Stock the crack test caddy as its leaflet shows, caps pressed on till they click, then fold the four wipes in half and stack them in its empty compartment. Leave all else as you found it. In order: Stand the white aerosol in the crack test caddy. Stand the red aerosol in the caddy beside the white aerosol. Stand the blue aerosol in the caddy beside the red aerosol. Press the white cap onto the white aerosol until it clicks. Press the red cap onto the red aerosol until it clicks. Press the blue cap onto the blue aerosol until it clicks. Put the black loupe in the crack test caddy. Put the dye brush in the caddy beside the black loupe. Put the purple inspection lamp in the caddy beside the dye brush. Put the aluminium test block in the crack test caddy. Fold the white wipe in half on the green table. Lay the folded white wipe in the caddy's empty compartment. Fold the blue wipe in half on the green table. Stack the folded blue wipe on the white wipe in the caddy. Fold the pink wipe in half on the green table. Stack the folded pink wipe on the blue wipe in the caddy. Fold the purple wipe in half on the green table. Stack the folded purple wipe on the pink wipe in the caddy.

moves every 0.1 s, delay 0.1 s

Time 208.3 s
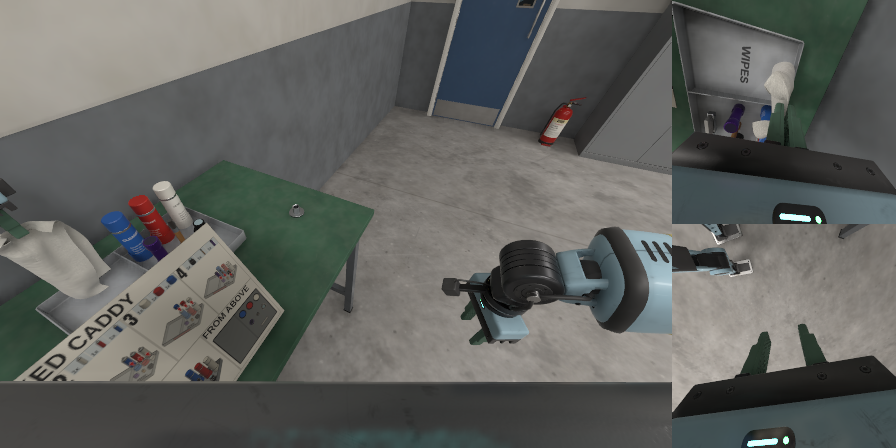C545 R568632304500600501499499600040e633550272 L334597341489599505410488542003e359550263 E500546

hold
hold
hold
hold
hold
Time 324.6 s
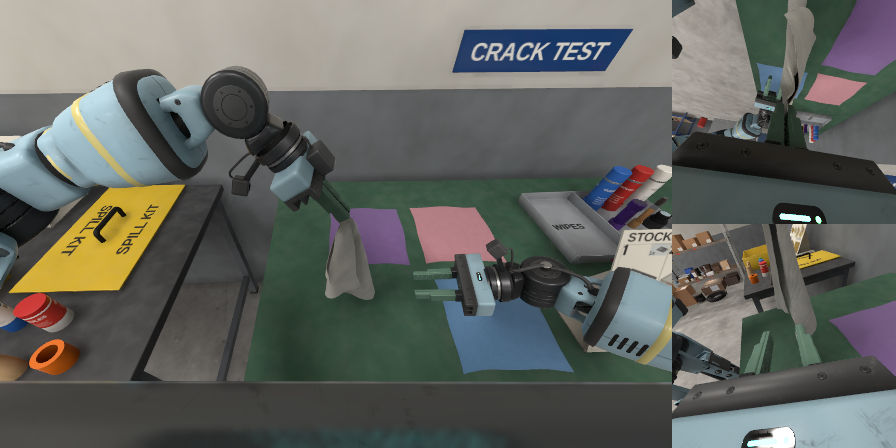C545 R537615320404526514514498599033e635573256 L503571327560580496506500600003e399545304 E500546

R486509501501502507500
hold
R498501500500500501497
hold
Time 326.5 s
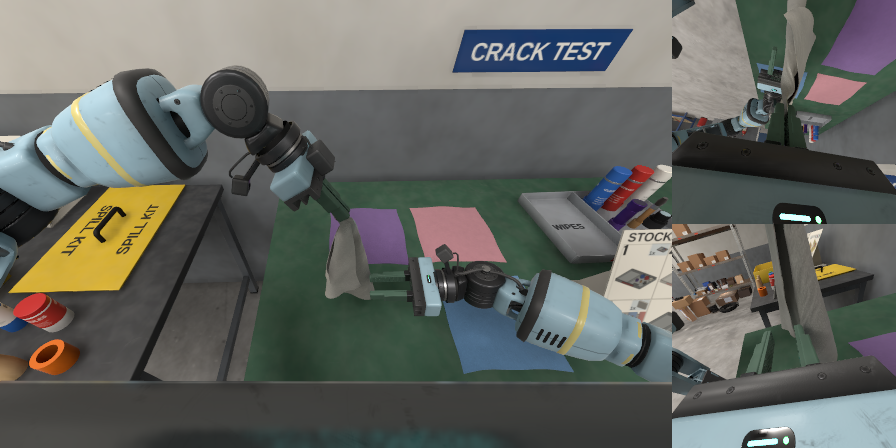C545 R515619321402517507507500600030e623588266 L503571327560580496506500600003e399545304 E500546

hold
hold
R496501500
R491501501
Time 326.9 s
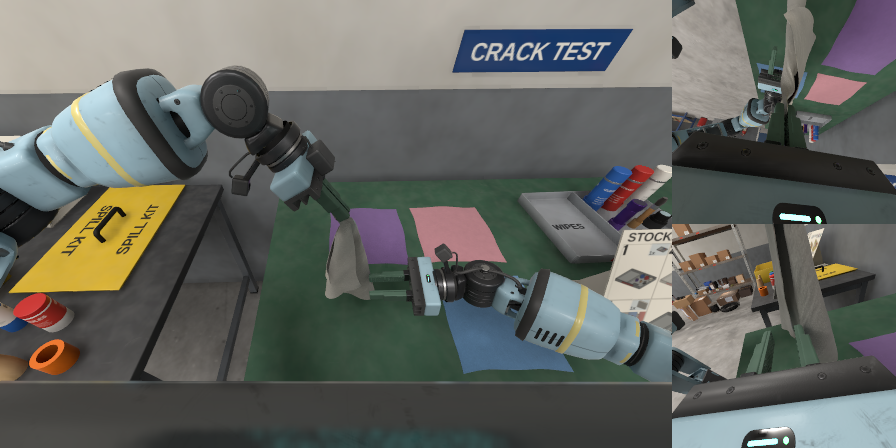C545 R515619321402517506506500600030e623588267 L503571327560580496506500600003e399545304 E500546

R488501501
R488501501
R488502501
R488502502
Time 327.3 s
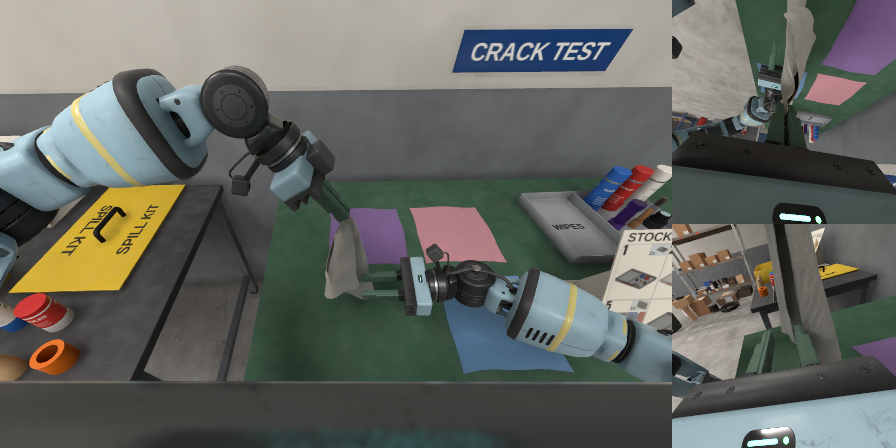C545 R511619322402517506506500600030e620589269 L502571327560580496506500600003e399545304 E500546

R489502501
R490501501
R494500501
R498500501
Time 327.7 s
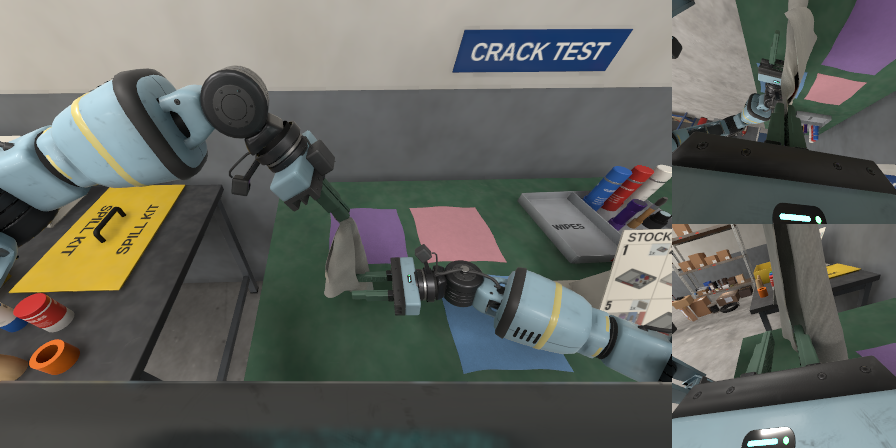C545 R506620322402517506506500600030e617591271 L502571327560580496506500600003e399545304 E500546

hold
hold
hold
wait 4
R500500502500500500485
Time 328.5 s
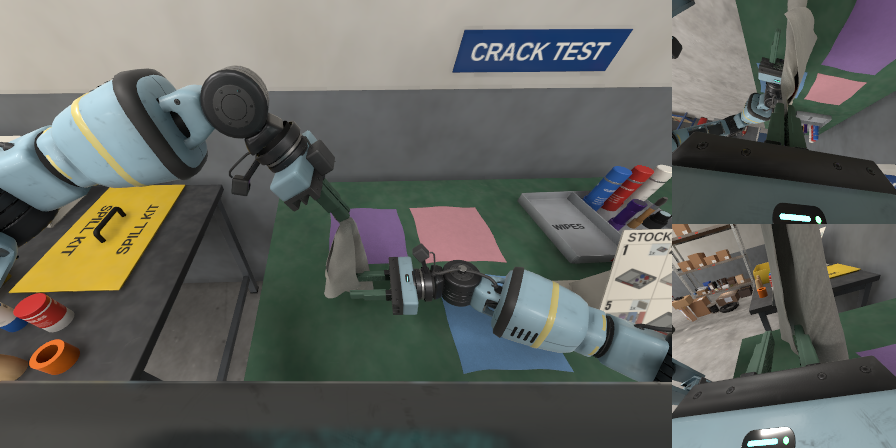C545 R505620322402517506506500600030e617591272 L502571327560580496506500600003e399545304 E500546

R500500504500500500471
R500500504
hold
R500500501
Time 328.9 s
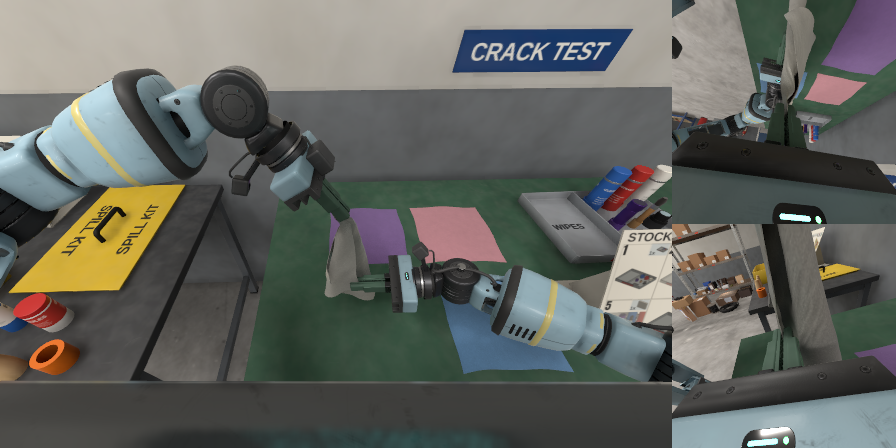C545 R506620324402517506506500600002e617591272 L502571327560580496506500600003e399545304 E500546

hold
hold
hold
hold
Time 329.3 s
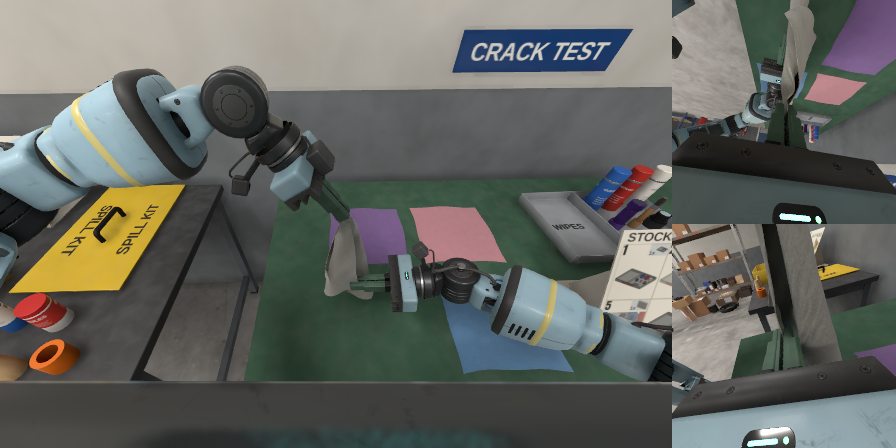C545 R506620324402517506506500600002e616591272 L502571327560580496506500600003e399545304 E500546

R505500500500500497500 L498501501
R510501500500500494500e510482505 L497503502
R513500500500500492500e512477506 L496504503
R514500500499500490500 L495505504
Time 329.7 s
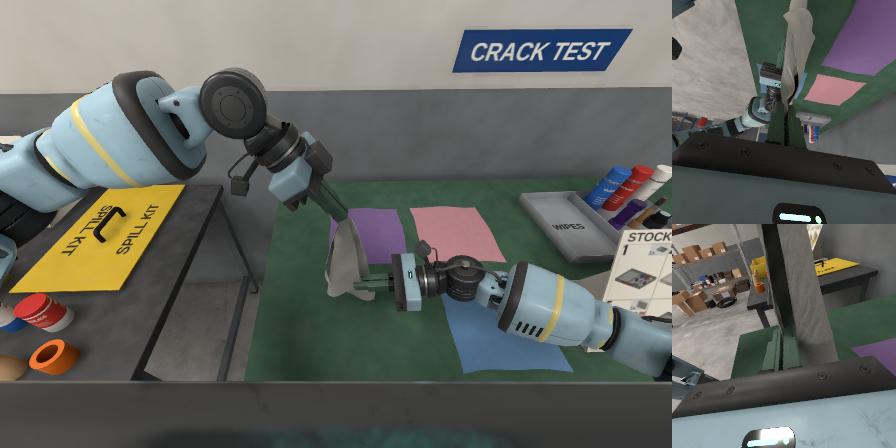C545 R508620324403523506506499600002e618588273 L502571328560580496506500600003e398545304 E500546

R515499500499499489500 L495505504499500501500
R515498500500499489500 L494505504
R516498501500499488500 L494506504500499501500
R516497501499499487500 L494506504
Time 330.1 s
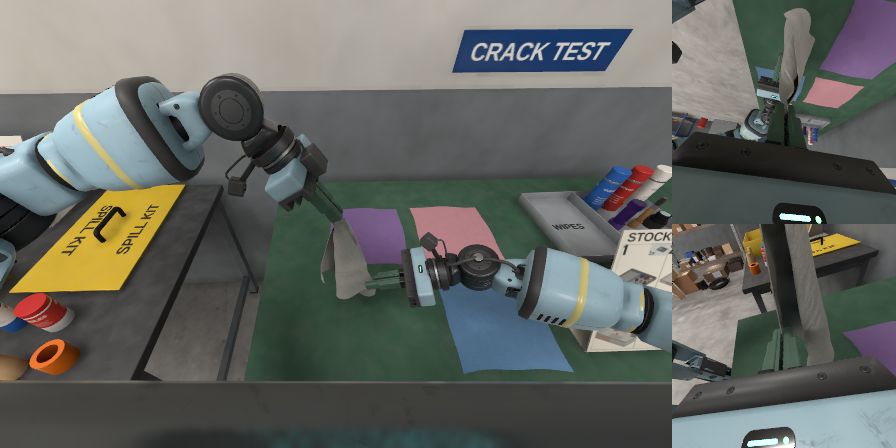C545 R515620324408538506506499600002e623577276 L499573329559581496506501600003e397546304 E500546

R516495501499499487500 L494506504
R517494502500499486500 L493507505499499501500
R516491503500499486500 L493507506
R516489504500499485500 L492506506
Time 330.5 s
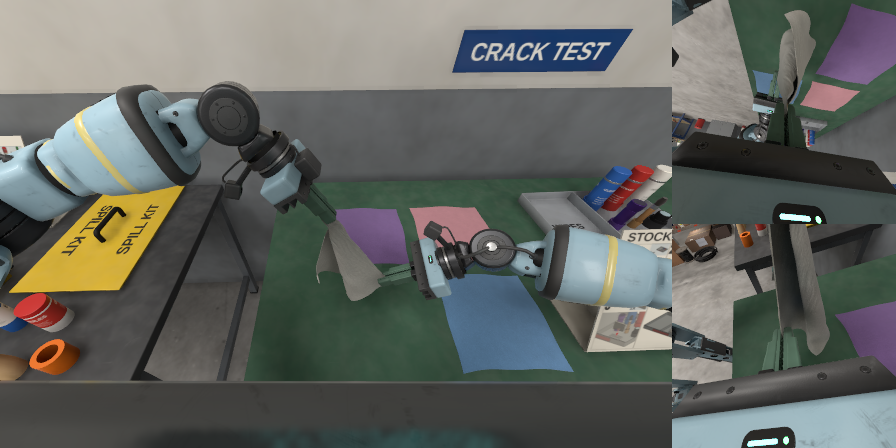C545 R522617325417556504504498600002e626564279 L497576331558581496505502600003e396548303 E500546

R515487505499499485500 L492507505
R514486506499500485500 L492507505500499501500
R511485506499500485500 L493506506
R510484507500499485500 L493506506
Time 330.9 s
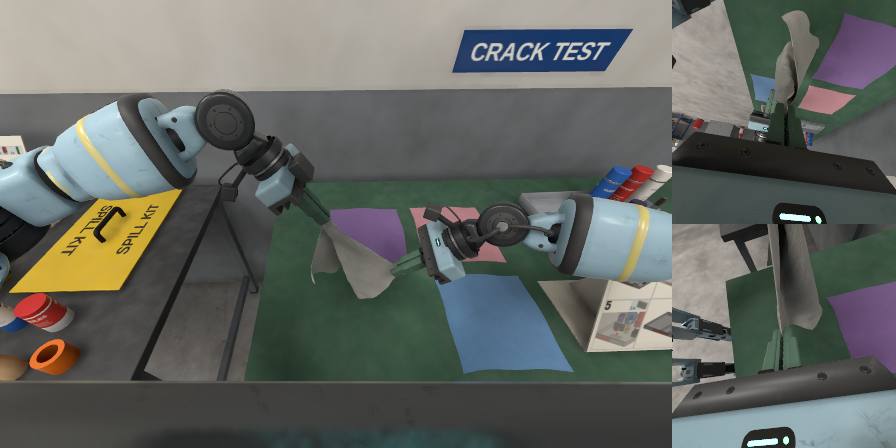C545 R528612327431573503503498600002e627553281 L493580334558582496504502600003e394550302 E500546

R508483509500499485500e490475513 L492507506500500501500
R508482510500499485500 L492507506499499501500
R507481510499499485500 L492507505499499501500
R506482510499500485500 L492506505
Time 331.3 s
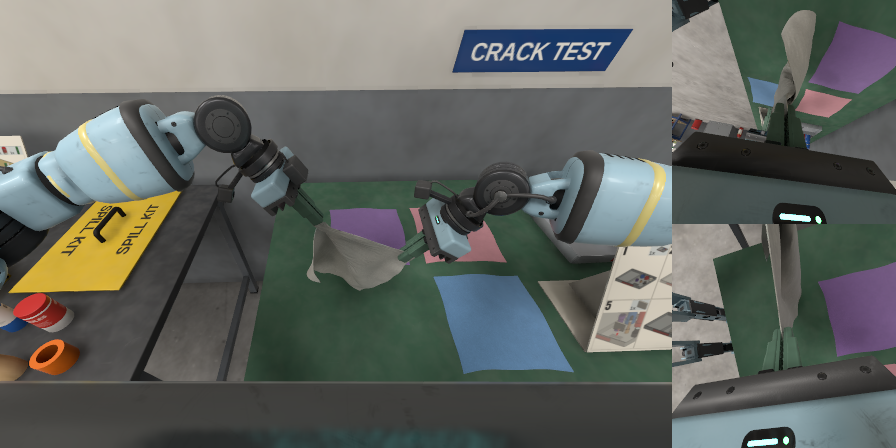C545 R532604331449586503501498600002e623542286 L491582336557582496503503600003e393551301 E500546

R504482510500500486500 L492506505500499502500
R502483510500499487500 L492506505
R500483510499499488500 L493506505
R499484510499499488500 L493505505
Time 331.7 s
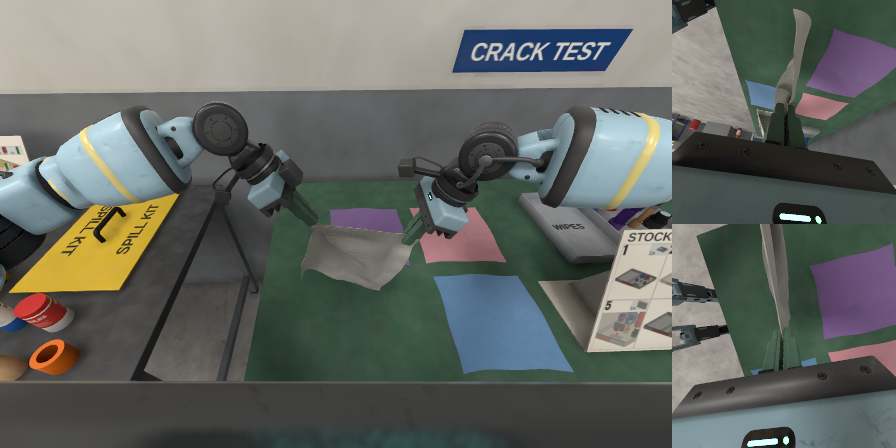C545 R533596335468595502500498600002e616534292 L488585338557582496502503600003e392552300 E500546

R498485510500499489500 L493505504500500502500
R498486509500500490500 L493505504
R498487509500500491500 L494505503500499502500
R498489508500499493500 L494504503
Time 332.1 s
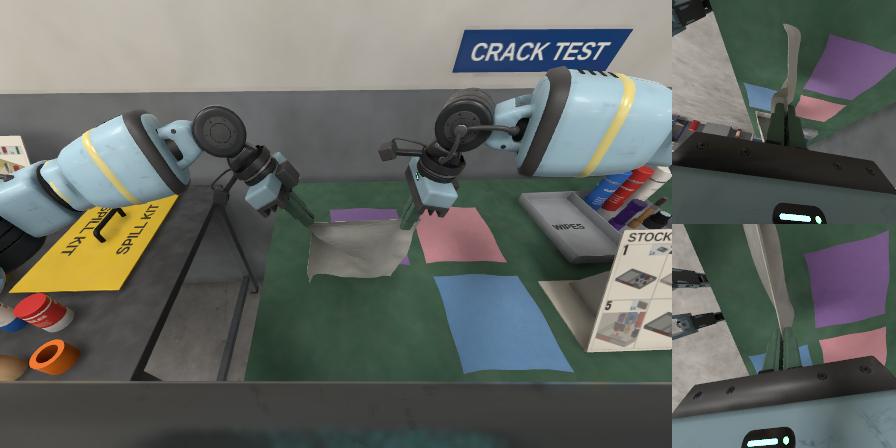C545 R532590340483599501500499600002e607527297 L486587340556583496502503600003e391553300 E500546

R499494504500499496500
hold
hold
hold
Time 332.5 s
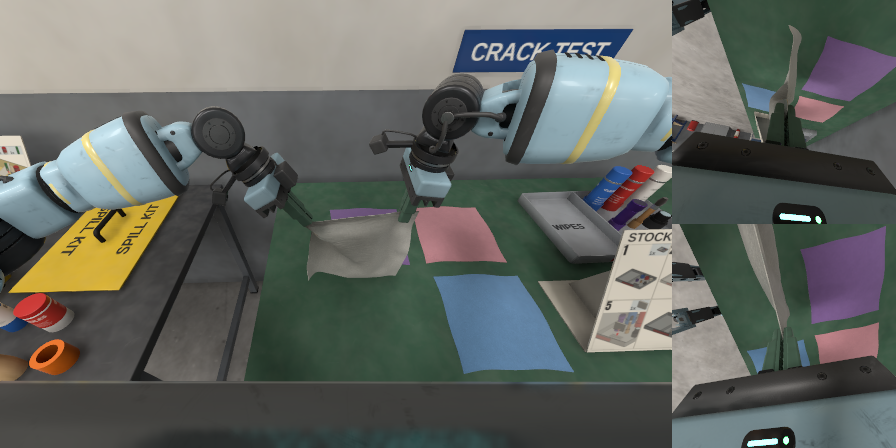C545 R531588341488599501499499600002e603524299 L485588341556583497501503600003e391553300 E500546

hold
hold
R501500493e502496497 L498501493
R501500484 L499500484
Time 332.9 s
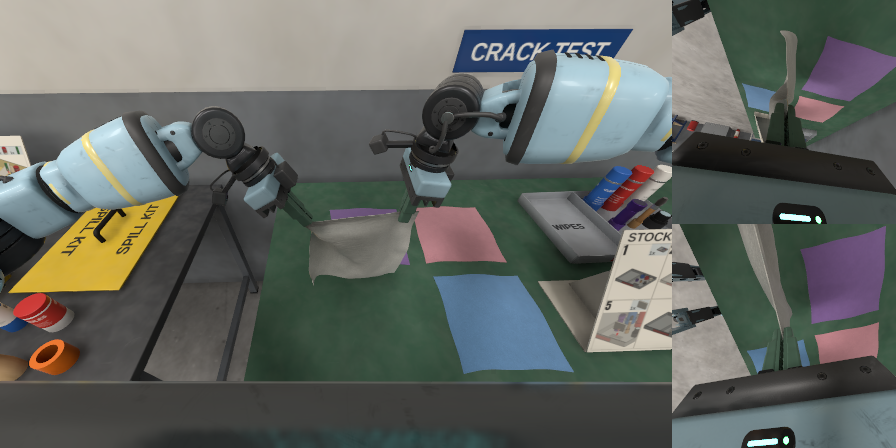C545 R531588341488599501499499600002e603524299 L485588340556583497501503600003e391554300 E500546

R501500474 L500499474e490495494
R501502467499500500500 L501500467e488496493
R501501464 L501500464e488497492
R500501464 L501500464e489498492
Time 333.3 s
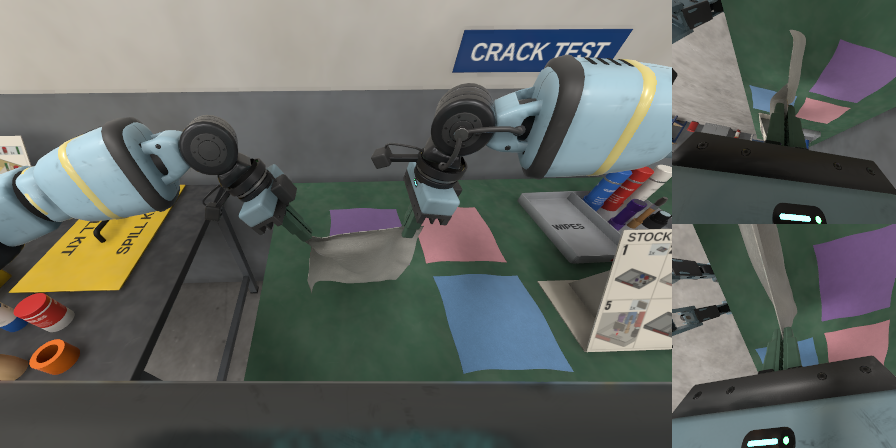C545 R531588331488599501499499600002e606523297 L486588331555583497501503600003e387552297 E500546

R500504463 L501503464e490499493
R500506463 L501506463
R500507464 L500507463
R500509464 L500508464
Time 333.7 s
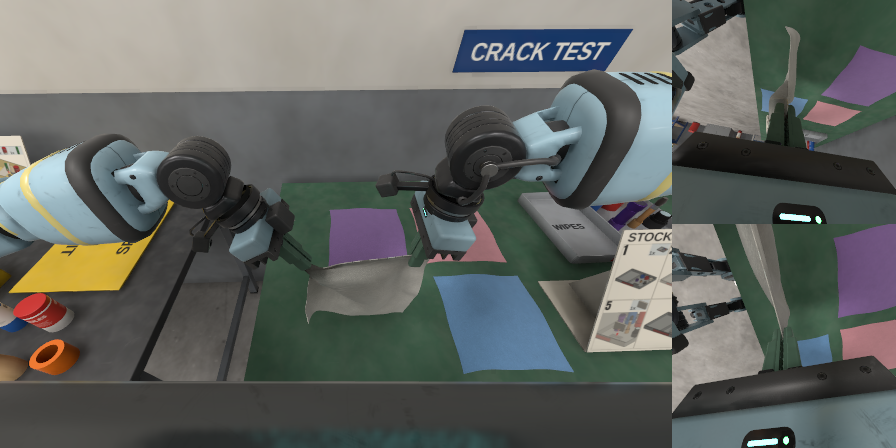C545 R532589314489599501499498600002e610521293 L486589313555583497501503600003e383552294 E500546

R500513466e505501496 L500512467
R500518471e502503499 L500517471
R499525484e500510504 L500525484
R500531498e499516507 L500531498
